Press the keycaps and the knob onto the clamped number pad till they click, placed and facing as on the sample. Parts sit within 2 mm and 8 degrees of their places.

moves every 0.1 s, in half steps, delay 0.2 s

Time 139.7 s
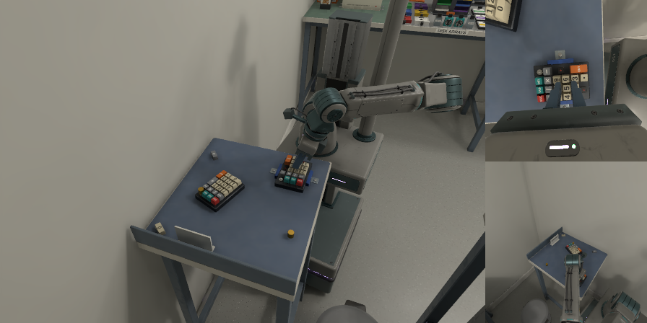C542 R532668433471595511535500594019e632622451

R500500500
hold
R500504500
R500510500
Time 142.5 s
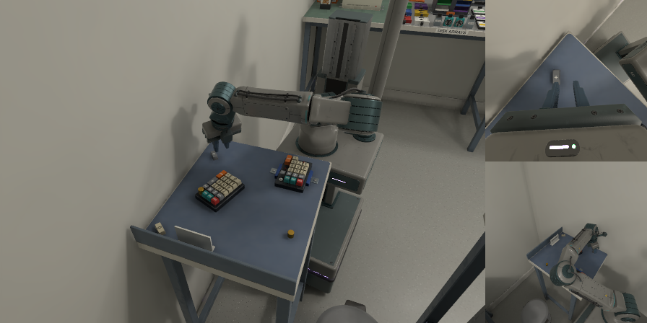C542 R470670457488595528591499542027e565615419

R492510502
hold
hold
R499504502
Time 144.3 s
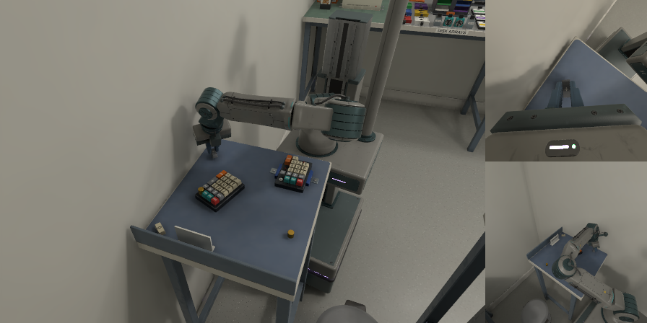C542 R465671459489595529594500535014e555618418

R548484475500436500500
R566494468500416500500
R576500464500406500500e623440567
R577502462500406500500e613440580
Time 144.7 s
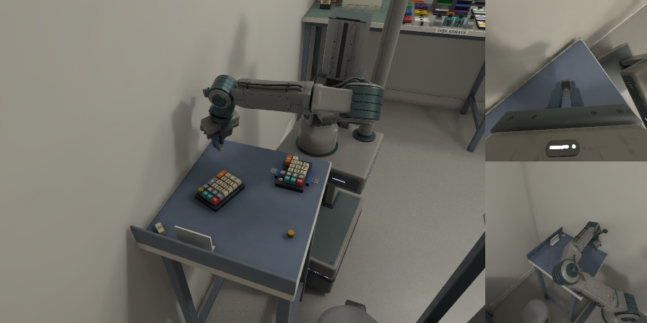C542 R472665455480595523576500566014e566609422

R578500460500406500500e602440594
R579498461500406500500e587438608
R579500461498406499500e571444615
R580500460498406499500
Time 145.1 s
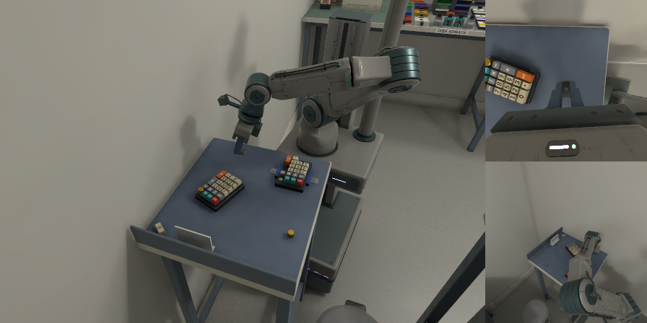C542 R486665448470595508525500597014e590596439

R583500459501406498500
R585500460501404498500
R584504462498404499500
R582506465498408499500
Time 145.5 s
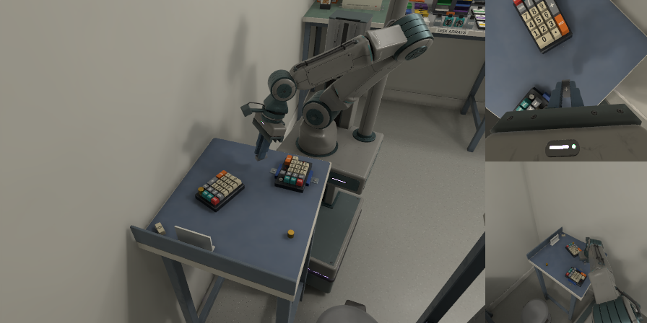C542 R506665439473595485450499587014e603586463

R566508472500426500500
R545506480500446500500
R521504492500470500500
R508500498
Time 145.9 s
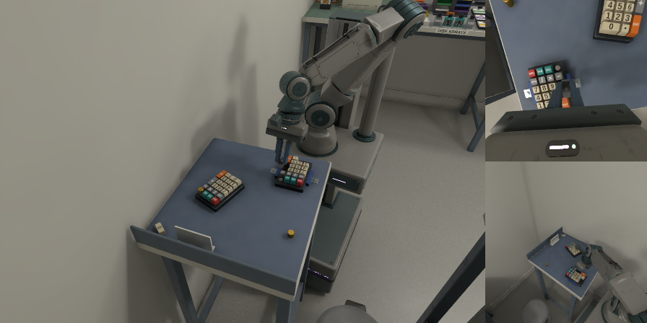C542 R521666433486595472410499544014e604579482

hold
hold
R499512502
R501520503
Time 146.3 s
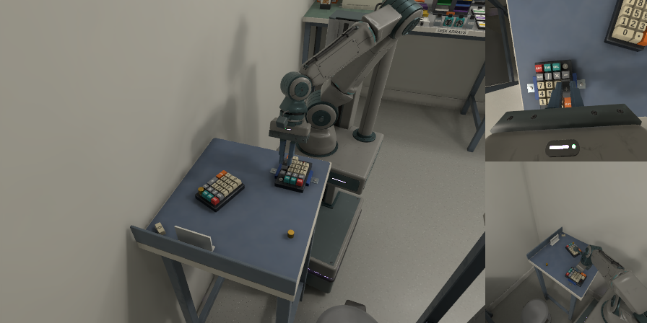C542 R523666432488595471407499536014e603578485

R499518502
R500510500
hold
R500500500498500499510
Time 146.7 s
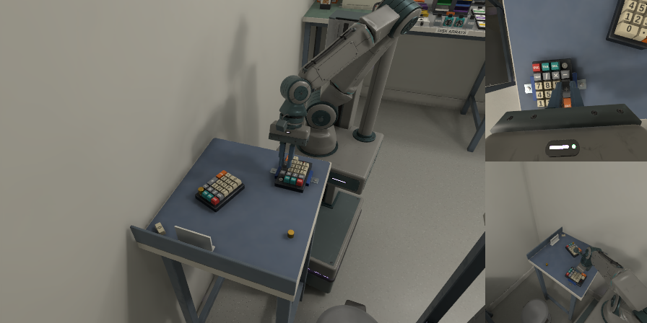C542 R523669432488595471407499536014e601578485

R500500500498500499505
R500500500
hold
hold
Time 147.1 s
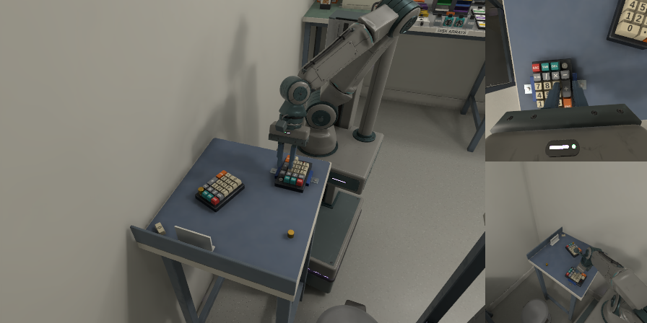C542 R523670432489595471407500536019e600577485

hold
R500494500
R500490500
R500492500
hold
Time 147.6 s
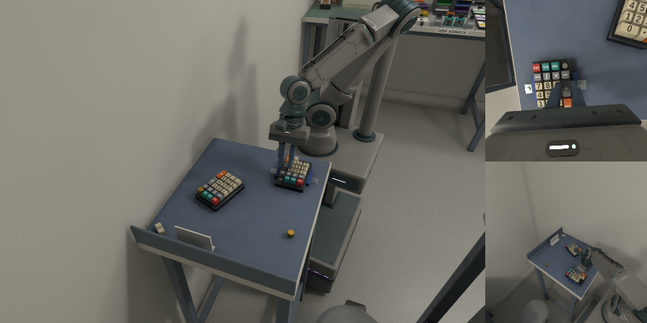C542 R523669432489595471407500536019e601578485

hold
R500500500501500498481
hold
hold
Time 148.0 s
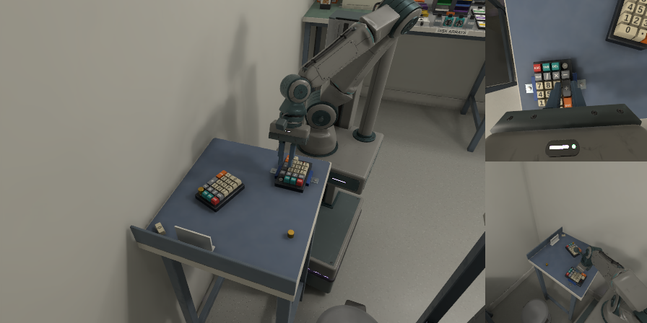C542 R523668432489595471407500536018e601578485

hold
hold
R500506500
R500514500
R500520500
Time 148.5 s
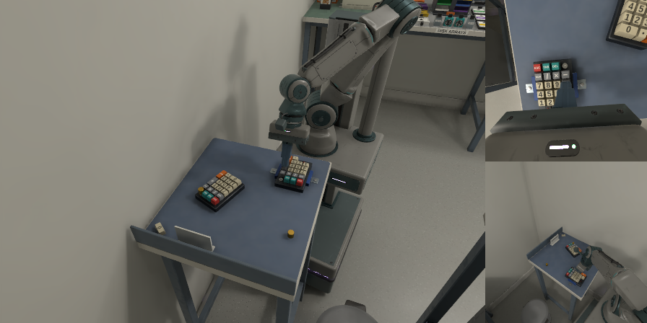C542 R523668432489595471407500536000e601578485

R499522502
R499522502
R500522500502500501500
hold
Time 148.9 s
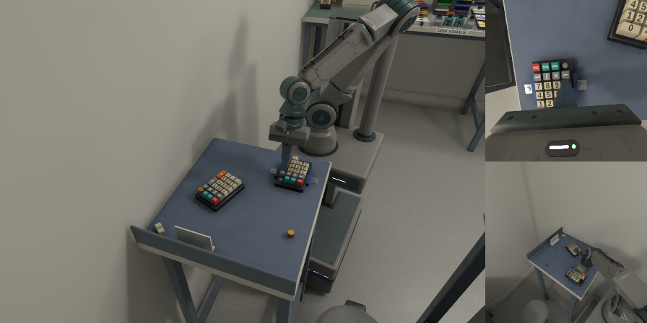C542 R523670432489595471407500536000e600577485

hold
R500508500
R499492502
R499478502
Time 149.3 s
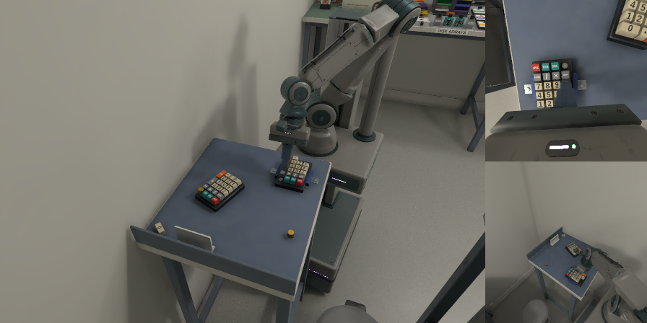C542 R523670432488595471407500536000e600577485

R497466498500500500540
R481472489500504500540e489494498
R460484478497510501534
R429494459496516502500
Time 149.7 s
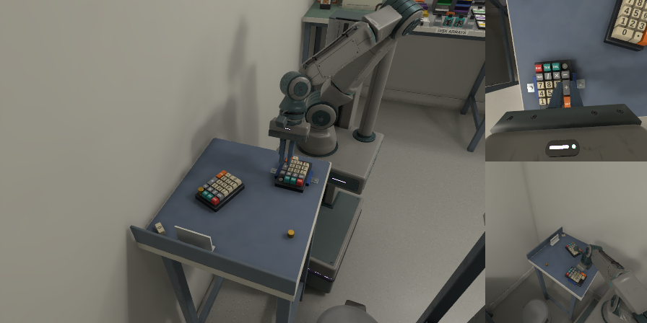C542 R522665432489595471407500536027e603579485

R411498446496518502500
R410498448496518502500
R423498458496516502500e406480493
R432498461496514502500e417486494
